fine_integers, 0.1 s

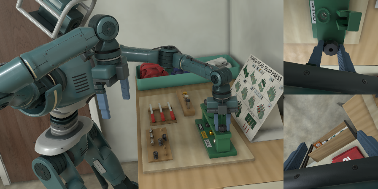R 384 -260 410, 0 0 -100, 0 100 0, 110. L 602 133 138, 0 0 -100, 98 20 0, 31. Base. Camera 763 -889 735, -40 83 -39, 92 38 -12
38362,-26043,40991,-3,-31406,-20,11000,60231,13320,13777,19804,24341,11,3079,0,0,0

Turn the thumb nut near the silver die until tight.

38342,-26019,40986,-4,-31405,-17,11000,60242,13522,13877,25104,18826,-3,124,1,-4,1
